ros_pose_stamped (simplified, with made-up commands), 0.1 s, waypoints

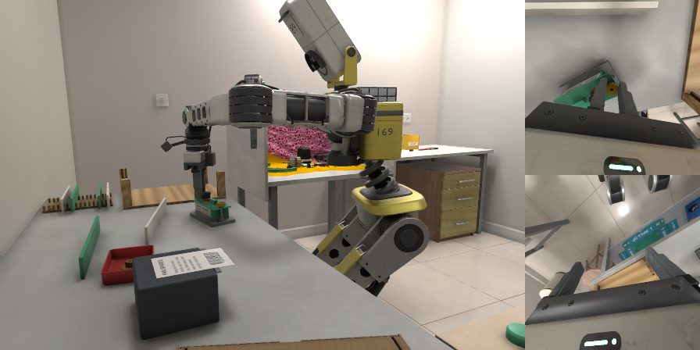R 309 -171 915, 0 0 -100, 0 100 0, 110. L 457 131 806, 0 -1 -100, -13 -99 1, 21. Base. Camera 284 1124 1022, 0 -99 -17, -100 1 -2
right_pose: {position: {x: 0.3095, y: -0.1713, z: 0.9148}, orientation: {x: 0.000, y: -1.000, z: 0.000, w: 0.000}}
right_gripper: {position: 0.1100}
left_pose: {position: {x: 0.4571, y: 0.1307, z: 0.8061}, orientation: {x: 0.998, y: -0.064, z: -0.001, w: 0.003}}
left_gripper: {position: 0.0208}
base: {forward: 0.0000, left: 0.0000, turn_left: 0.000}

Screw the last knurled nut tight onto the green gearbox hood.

right_pose: {position: {x: 0.3101, y: -0.1709, z: 0.9152}, orientation: {x: 0.000, y: -1.000, z: 0.000, w: 0.000}}
left_pose: {position: {x: 0.4559, y: 0.1278, z: 0.8061}, orientation: {x: 0.929, y: -0.371, z: -0.002, w: 0.002}}
left_gripper: {position: 0.0000}
base: {forward: 0.0006, left: 0.0001, turn_left: 0.000}
